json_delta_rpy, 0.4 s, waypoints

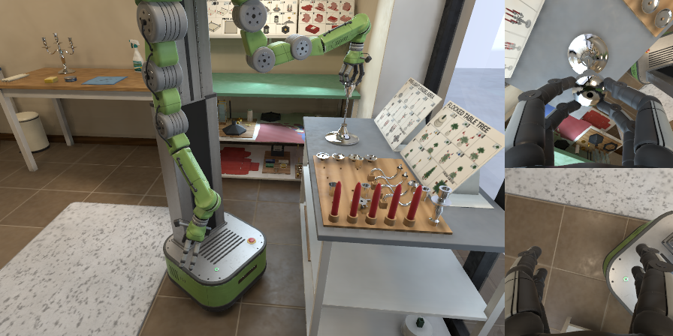R 171 -288 503, -20 -34 -92, -75 66 -8, 126, tips 18 -74 147, 18 74 147, -18 74 147, -18 -74 147. L 337 637 1016, -4 0 -100, -34 -94 1, 35, tips 18 26 146, 18 -25 146, -18 -19 144, -18 20 145. Base. Camera 939 -783 1379, -57 66 -49, 76 65 -1

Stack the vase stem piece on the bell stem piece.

{"right": {"position": {"x": -0.1, "y": 0.0, "z": 0.0}, "rotation": {"roll": 0.1, "pitch": 0.0, "yaw": 0.0}, "thumb": {"thumb_x": 0.0, "thumb_y": 0.1, "thumb_z": 0.0}, "index": {"index_x": 0.0, "index_y": -0.1, "index_z": 0.1}, "middle": {"middle_x": 0.0, "middle_y": -0.1, "middle_z": 0.1}, "ring": {"ring_x": 0.0, "ring_y": 0.1, "ring_z": 0.0}}, "left": {"position": {"x": 0.9, "y": 0.7, "z": -83.1}, "grip": 0.17, "thumb": {"thumb_x": -1.3, "thumb_y": -15.3, "thumb_z": -5.0}, "index": {"index_x": 4.0, "index_y": 20.0, "index_z": -6.0}, "middle": {"middle_x": 4.0, "middle_y": 12.0, "middle_z": -4.6}, "ring": {"ring_x": 4.0, "ring_y": -12.0, "ring_z": -4.1}}}
